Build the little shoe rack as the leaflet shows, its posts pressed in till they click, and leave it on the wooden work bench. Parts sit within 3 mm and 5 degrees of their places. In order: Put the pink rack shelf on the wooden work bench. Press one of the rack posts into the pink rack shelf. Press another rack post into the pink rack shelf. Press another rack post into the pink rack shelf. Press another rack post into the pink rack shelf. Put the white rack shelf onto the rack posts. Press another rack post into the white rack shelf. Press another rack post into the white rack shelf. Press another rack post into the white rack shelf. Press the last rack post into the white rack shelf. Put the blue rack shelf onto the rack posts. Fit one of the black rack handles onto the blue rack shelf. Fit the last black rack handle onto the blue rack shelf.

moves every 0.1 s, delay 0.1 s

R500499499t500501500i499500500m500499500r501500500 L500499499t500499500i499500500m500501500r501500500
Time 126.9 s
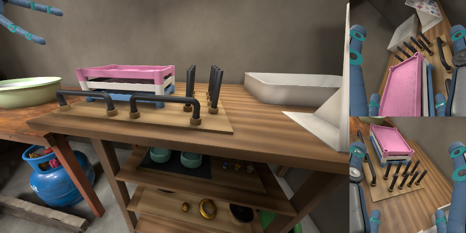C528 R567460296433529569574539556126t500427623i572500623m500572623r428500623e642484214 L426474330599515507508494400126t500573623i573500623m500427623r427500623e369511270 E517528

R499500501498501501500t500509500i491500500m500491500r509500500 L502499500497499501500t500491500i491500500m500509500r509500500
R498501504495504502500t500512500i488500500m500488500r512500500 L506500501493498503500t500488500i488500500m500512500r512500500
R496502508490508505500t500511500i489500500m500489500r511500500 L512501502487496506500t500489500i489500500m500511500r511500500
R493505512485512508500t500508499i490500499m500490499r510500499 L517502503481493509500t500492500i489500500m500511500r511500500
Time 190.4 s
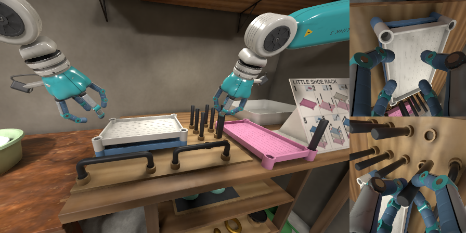C519 R543527343481589542461532414013t500490622i516500622m500517622r490500622e621467302 L441524331509587548414482549050t500532623i532500623m500468623r468500623e387466254 E479520

R522499490500478499500i479501488m502480489r515501492
R521500490499478500500i479501488m502480489r515501492
R521499490499478500500i479501488m502480489r515501492
R521499490499477500500i479501488m502480489r515501492
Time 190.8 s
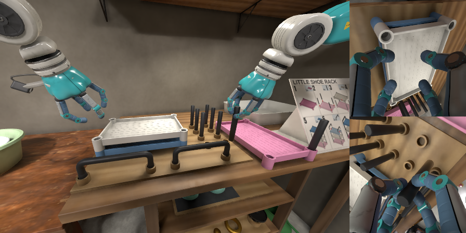C519 R552527338470589533491532406013t500490622i516500622m500517622r489500622e631461290 L441524331509587548414482549050t500532623i532500623m500468623r468500623e387466254 E479520

R520499490499477500500i479501487m503480488r515501491
R520500490499478500500i479502487m503480488r515502491
R521500489500477499500i479502487m503480488r515502491
R520499489500477500500t501510495i479502488m503480489r515502492
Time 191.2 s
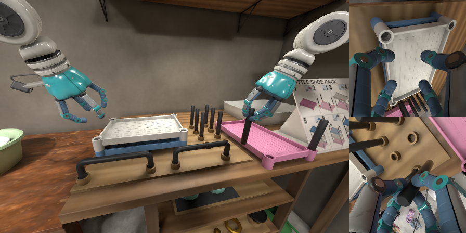C519 R561528334461590521522531408013t500490622i516500622m500517622r490500622e635456281 L441524331509587548414482549050t500532623i532500623m500468623r468500623e387466254 E479520

R519499490499478500500t501510495i479502488m503479489r515502492
R518499491499480500500t501510495i479502487m503479488r514502492
R519499490500486500500t501510494i479502487m503479488r515502491
R519499489500491500500t501510494i478502487m503479488r515502492
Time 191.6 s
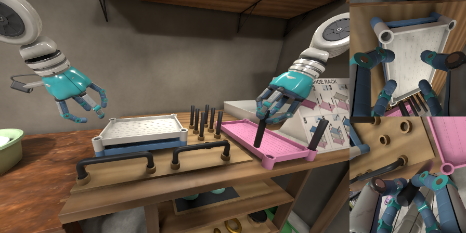C519 R569528330457590510546531417013t500490622i516500622m500517622r489500622e637453276 L441525331509587548414482549050t500532623i532500623m500468623r468500623e387466254 E479520

R518499490t501510494i478502487m503479488r514502492
R516499492t501510495i478502487m503479488r514502492
R509499495t501510495i478502487m503479488r514502492
Rt501509494i478502486m503479487r514502492
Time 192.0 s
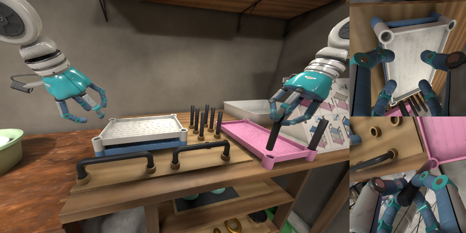C519 R575528327457590508549531418013t500490622i516500622m500517622r489500622e638449271 L441524331509587548414482549050t500532623i532500623m500468623r468500623e386467254 E479520

Rt501510494i478502486m504479487r514502492
Rt501510494i478502486m504479487r514502492
R500500499t501510495i477502486m504478487r514502492
R500504497t501510495i477502486m504478487r514502492
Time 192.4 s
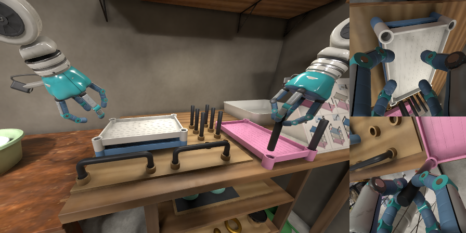C519 R575528327457590508549531418013t500490622i516500622m500517622r489500622e638449271 L441524331509587548414482549050t500532623i532500623m500468623r468500623e387467254 E479520

R500508495t501510494i476502485m504477486r515502491
R500510496t501511494i476502485m504477486r515503492
R500509499500499500500t501511494i475502484m504476485r516503491
R500508500t501511494i475502484m504476485r516503491
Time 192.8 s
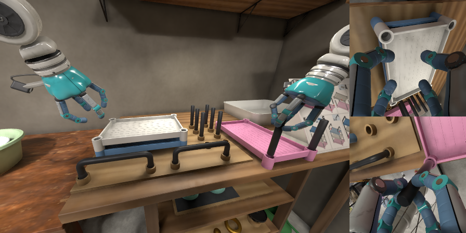C519 R575532326457590508549530418013t500490622i516500622m500517622r490500622e638450272 L441524331509587548414482549050t500532623i532500623m500468623r468500623e387467254 E479520

R500506500500500500500t501512493i474502483m504475484r516503490
R501503499t501512493i474502482m504475483r517503490
Rt501512493i474503482m504475483r517503490
Rt501512493i473503482m504474483r517503490
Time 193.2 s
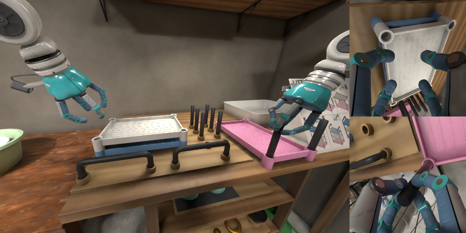C519 R575534326457590508549530418013t500490622i516500622m500517622r490500622e637451273 L441524331509587548414482549050t500532623i532500623m500468623r468500623e387467254 E479520

Rt501512493i472503481m504473482r517503490
R500500499t501513492i472503480m504473481r518503489
R500504499t501513492i471503480m504472481r518503489
R500508499t501513492i471503479m504472480r518503489
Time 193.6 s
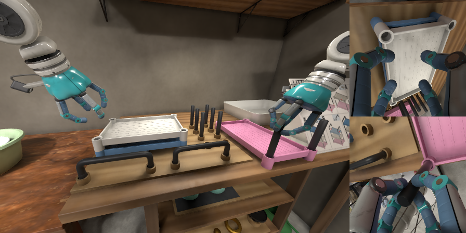C519 R575535325457590507549530418013t500490622i516500622m500517622r490500622e637452274 L441524331509587548414482549050t500532623i532500623m500468623r468500623e387467254 E479520

R500509500t501513492i471503479m504471480r519503489
R500508500t501514492i470503479m504471480r519503488
R500510499t501514491i472503480m504472481r519503488
R500513499t501514491i472503480m505472481r519503488
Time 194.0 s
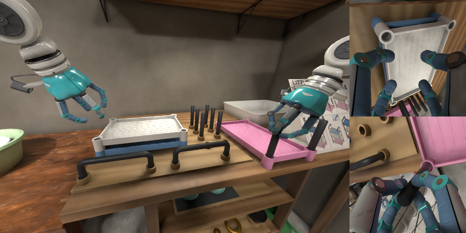C519 R575537326457590508549531419013t500490622i516500622m500517622r490500622e638453275 L441524331509587549414482549050t500532623i532500623m500468623r468500623e387467254 E479520

R501513500t500517489i474500483m500474484r524500483
hold
hold
R501507499
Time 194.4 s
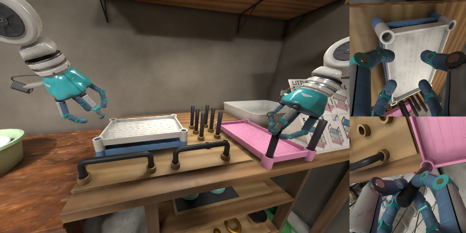C519 R575538326457590508549531419013t500491622i516500621m500517621r490500621e638453275 L441525331509587549414482549050t500532623i532500623m500468623r468500623e387467254 E479520

R501502499
R501499499
R501496499
R503492500
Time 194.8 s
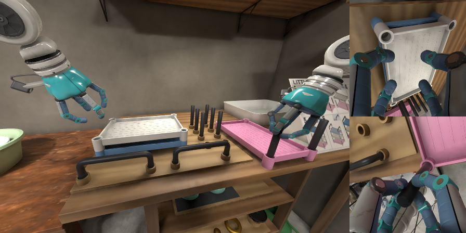C519 R575537325458590507549530418013t500491621i516500622m500517622r490500621e637452274 L441524331509587548414482549050t500532623i532500623m500468623r468500623e387466254 E479520

R504490501t500511494i480500490m500480490r517500490
R503493500t500510494r516500490
hold
Ri480500489
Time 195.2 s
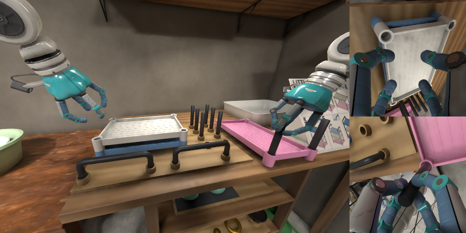C519 R576535326457590507549530418013t500491622i516500622m500517622r490500621e637451273 L441524331509587548414482549050t500532623i532500623m500468623r468500623e386466254 E479520

hold
Rt500508495i485500492m500485492r512500493
R498501499t500503499i494500498m500495498r504500498
R496504499t500499500i501500500m500501500r499500500
R496505499t500498500i502500500m500502500r498500500
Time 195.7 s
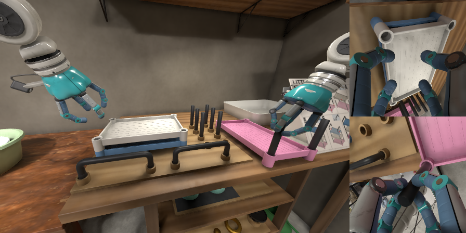C519 R575536326457590507549530418015t500490622i517500623m500518623r489500622e637452274 L441524331509587548414482549050t500532623i532500623m500468623r468500623e387466254 E479520

Rt500497500i503500500m500503500r497500500
R500500499t500496500i504500500m500504500r497500500
R501498499t500486500i512500500m500513500r486500500
R501489499t500486501i510500500m500510500r487500501
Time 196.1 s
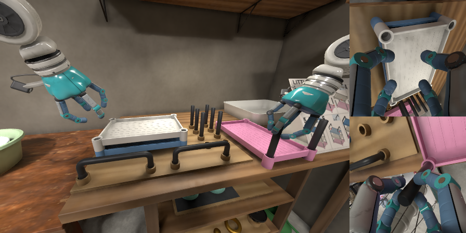C519 R575537326457590508549530418026t500484622i522500623m500523623r484500622e637452274 L441524331509587548414482549050t500532623i532500623m500468623r468500623e387466254 E479520

R500477499i506500500m500506500r488500501
R499465500m500500501
R499459502t500498500m500498500
R496463507500503500500
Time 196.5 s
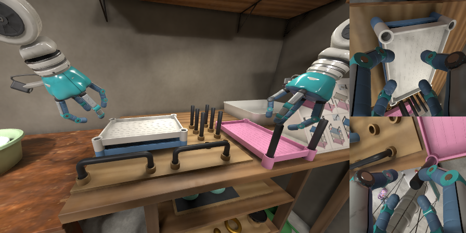C519 R574524326457590508549530418042t500473623i528500623m500528623r473500623e638448270 L441524331509587548414482549050t500532623i532500623m500468623r468500623e387466254 E479520

R493471511501506501500m500499500
R492482511502510501500e501503500
R493491509502514501500
R493496509502519502500
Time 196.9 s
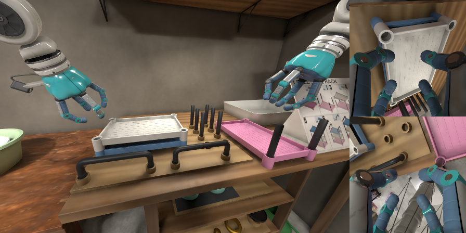C519 R571516331458589516537533413042t500473623i528500623m500528623r473500623e638448269 L441524331509587548414482549050t500532623i532500623m500468623r468500623e387466254 E479520

R493498511503522502500
R491500513504523502500
R489503515504524502500
R488505518503525502500
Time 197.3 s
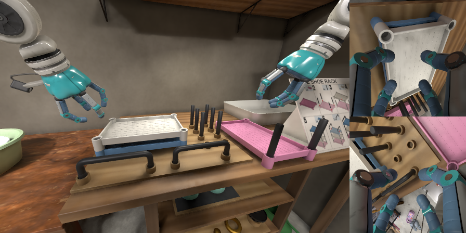C519 R567516337463587533506538408041t500473623i528500623m500528623r473500623e637449272 L441524331509587548414482549050t500532623i532500623m500468623r468500623e387466254 E479520

R487506520503525502500
R486506521504524502500
R486507520504525502500
R486506520504525502500
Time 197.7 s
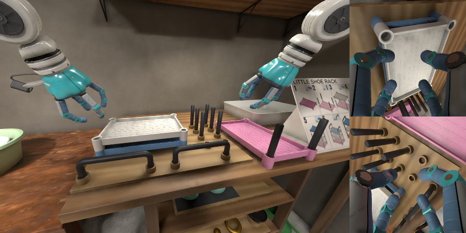C519 R562519346475584548472541413041t500473623i528500623m500528623r473500623e634456284 L441524331509587548414482549050t500532623i532500623m500468623r468500623e386466254 E479520

R486506520505524502500
R486506520504524503500
R485506520504525503500
R485506520504524502500e472523533
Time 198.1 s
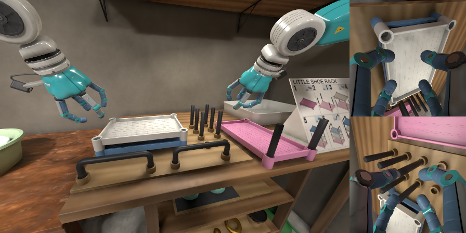C519 R556523355491581559442544431041t500473623i528500623m500528623r473500623e626467297 L441524331509587548414482549050t500532623i532500623m500468623r468500623e386466254 E479520

R485506519504523502500e470519531
R487506518503521502500e470519526
R489505515503518501500e473518521
R491504513502512501500e479512515
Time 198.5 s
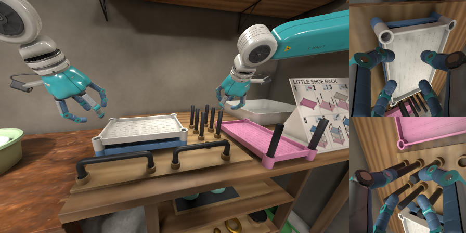C519 R551526364508578562423545454041t500473623i528500623m500528623r473500623e614476309 L441524331509587549414482549050t500532623i532500623m500468623r468500623e387467254 E479520

R492504511501505500500
R495501507
R499499501500500500500
hold
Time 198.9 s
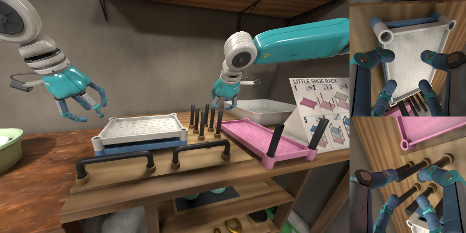C519 R549527367511577562421545458041t500473623i528500623m500528623r473500623e610477311 L441524331509587548414482549050t500532623i532500623m500468623r468500623e387466254 E479520

hold
R501507500t500504500i496500500m500496500r504500500
R501516500t500505500m500495500r505500500
R501521500i495500500m500495500
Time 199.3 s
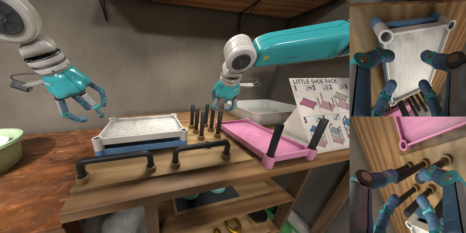C519 R549530367511578562421545458036t500475623i526500623m500525623r475500623e610479311 L441524331509587548414482549050t500532623i532500623m500468623r468500623e386466254 E479520

R500522500t500505500i495500500m500495500r505500500
R500518500t500505500i495500500m500495500r505500500
R500513499t500505500i495500500m500495500r505500500
R501506499t500505500i495500500m500495500r505500500
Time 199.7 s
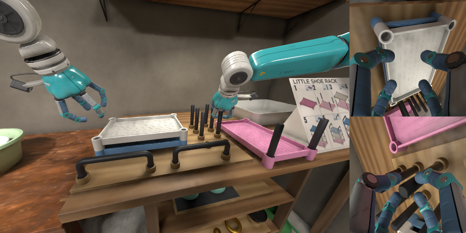C519 R549539367511578562421545458025t500481623i521500623m500520623r480500623e609483311 L441524331509587548414482549050t500532623i532500623m500468623r468500623e387466254 E479520

Rt500505500i495500500m500495500r505500500
Rt500505500i495500500m500495500r505500500
Rt500503500i495500500m500499500r505500500
Rt500499500i500500499r505500500
R500498499t500504498i495500498m500493497r505500498
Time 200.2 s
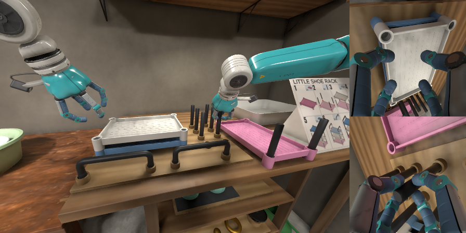C519 R549539367511578562421545458019t500485624i517500624m500517624r485500624e609484311 L441524331509587548414482549050t500532623i532500623m500468623r468500623e387466254 E479520

R500494499t500508496i489500495m500487494r510500495
R500488499t500512494i483500492m500483491r514500491
R500481500498500501500
R500476501494500501500
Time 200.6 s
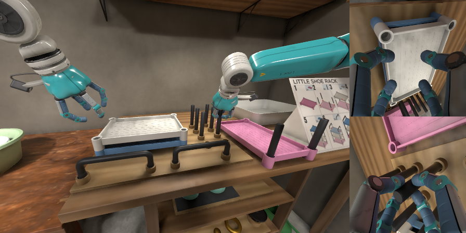C519 R549537367511578561421544458016t500486623i517500623m500516623r487500623e610482311 L441524331509587548414482549050t500532623i532500623m500468623r468500623e387466254 E479520

R501474501490501502500
R500475500487500502500r511500494e498482502
R500482500491500502500
hold
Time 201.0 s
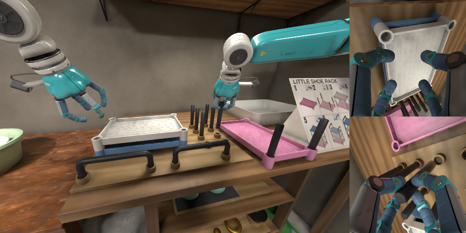C519 R549527368509586550420536452015t500487622i516500623m500515623r488500622e609475312 L441524331509587548414482549050t500532623i532500623m500468623r468500623e387466254 E479520

hold
R501499499
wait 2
Ri484500491m501484492
Rm501484492
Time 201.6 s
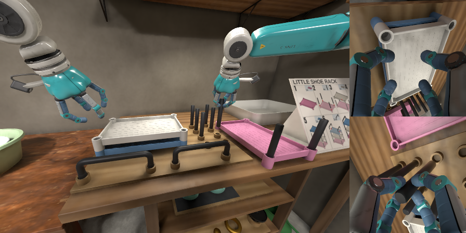C519 R549526368509587549419535452015t500487622i516500623m500515623r488500622e609475312 L441524331509587548414482549050t500532623i532500623m500468623r468500623e387466254 E479520

Rm501484492
R500498498m502484492
Rm502484492r511500495
Rm502484492
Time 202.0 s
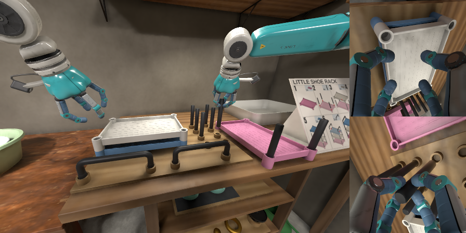C519 R549526367509587549420535452015t500487622i516500623m500515623r488500622e609475312 L441524331509587548414482549050t500532623i532500623m500468623r468500623e387466254 E479520

R505498502t500514492i477500486m502477487r518500490
R514496508499500500500t500518489i472500481m502472481r524500484
R525494515m502472481
R534492521499500500500i471500480m502472481
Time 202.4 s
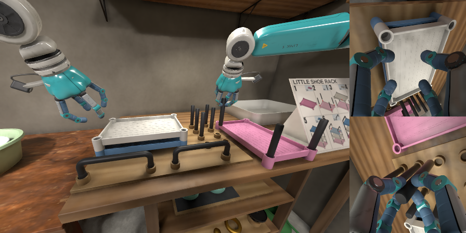C519 R554525371509587548420535452013t500488622i516500623m500515623r488500622e612474310 L441524331509587548414482549050t500532623i532500623m500468623r468500623e387466254 E479520

R541491526498501501500m502472480r522500485
R545490528m502472480
R547490529499501500500m502472480
R546490528498500500500m502472481
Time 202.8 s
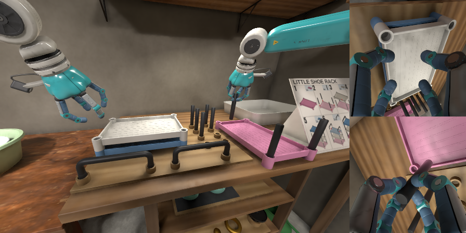C519 R573522383509588546419533452013t500488622i516500623m500515623r489500621e617472306 L441524331509587548414482549050t500532623i532500623m500468623r468500623e386466254 E479520

R546490529498500500500t501517490m502472481
R545490528499501500500t501517490m502472481r522501486
R542492527499501500500t501517490m503472481
R539496525499500500500t501517490m503472481r522501486
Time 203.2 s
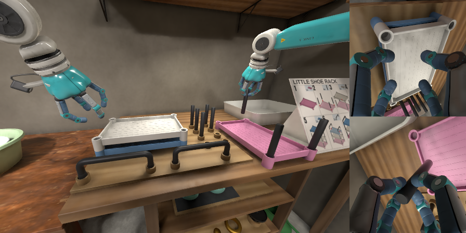C519 R592518396510590543418532452013t500488622i516500623m500515623r489500621e616472307 L441524331509587548414482549050t500532623i532500623m500468623r468500623e386466254 E479520

R533504520t501517490i471501480m503472480r522501486
R525513514500500500500m503472480r522501486
R516518509m503472480r522501486
R507518504t501517489i471501479m503472480r522501486
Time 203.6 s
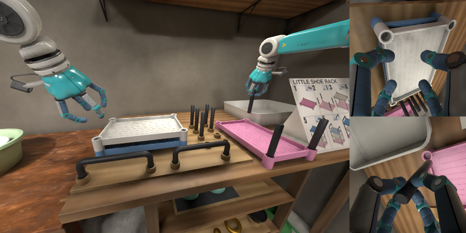C519 R603523403509590543418531452013t500488622i516500623m500515623r489500621e612475310 L441524331509587548414482549050t500532623i532500623m500468623r468500623e386466254 E479520

R502513501t501517489i471501479m503472480r522501486
Rt501517490i471501479m503472480r522501486
Rt501517490i471501479m503472480r521501486
Rt501517490i471501479m503471480r521501487
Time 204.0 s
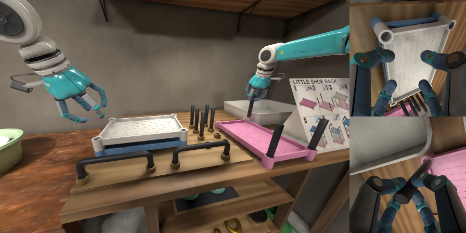C519 R604527403509590543418532452013t500488622i516500623m500515623r489500621e612477310 L441524331509587548414482549050t500532623i532500623m500468623r468500623e387466254 E479520

Rt501517490i471501479m504471480r521501487
R501500501t501517490i471501479m504471480r521501487
R500503506499500501500t501517490i470501479m504471480r521501487
R499505507t501517490i470501479m504471480r521501487
R499505504t501517490i470501479m504471480r521501487
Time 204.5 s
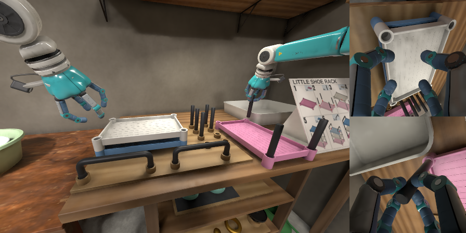C519 R604529405509590542418531452013t500488622i515500623m500515623r488500622e609478312 L441524331509587548414482549050t500532623i532500623m500468623r468500623e387466254 E479520

R501504500t501517490i470501478m504471479r521501487
R501506498t501517490i470501478m504471479r521501487
R500507499t501517490i470501478m504471479r521501487
R500507500t501517490i470501478m504471479r520501487
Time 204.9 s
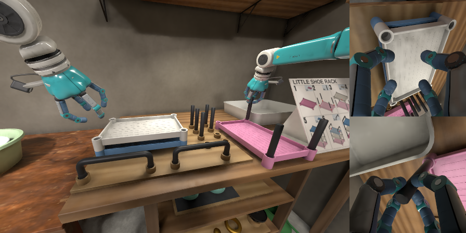C519 R604532406509590542418531451013t500488622i515500623m500515623r488500622e608479312 L441524331509587548414482549050t500532623i532500623m500468623r468500623e387466254 E479520

R501505499t501516490i470501478m504471480r520501488
Rt501517490i470501478m504471479r520501488
Rt501516490i470501478m504471479r520501488
R500498499t501516490i470501478m504471479r520501488
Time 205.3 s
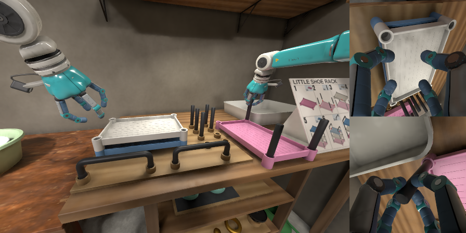C519 R604534406509590542418531452013t500488622i515500623m500514623r488500622e608480312 L441524331509587548414482549050t500532623i532500623m500468623r468500623e387466254 E479520

Rt501516490i470501477m504471479r520501488
R500501499t501516490i470501477m504471479r520501488
R500505499t501516490i469501477m504471479r520501488
R500508499t501516490i470501478m504471479r520501488
R501509500t501516490i470501478m504471479r520501488
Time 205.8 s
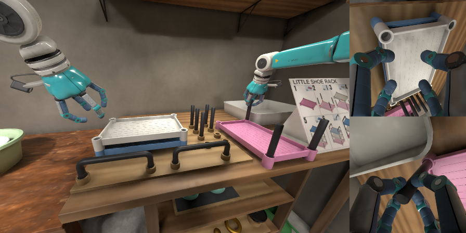C519 R604536406509590542418531452013t500488622i515500623m500515623r488500622e608481312 L441524331509587548414482549050t500532623i532500623m500468623r468500623e387466254 E479520

R501508499t501516490i470501478m504471478r520501488
R500512499t501516490i471501479m504471479r520501488
R500513499t501516490i471501479m504471479r519502488
Rt500518489i473500482m500472481r524500483
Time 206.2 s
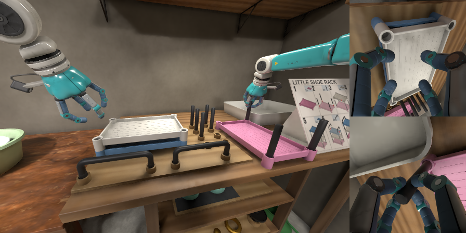C519 R604537406509590543418531452013t500488622i515500622m500514623r488500622e608482313 L441524331509587549414482549050t500532623i532500623m500468623r468500623e387467254 E479520

hold
hold
R500507500
R500502500
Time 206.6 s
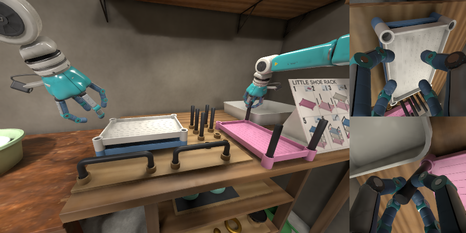C519 R604537406509590543418531452013t500488622i515500622m500514623r489500621e608482313 L441524331509587549414482549050t500532623i532500623m500468623r468500623e387467254 E479520

R500498500
R500495500
R498492499
R496489499
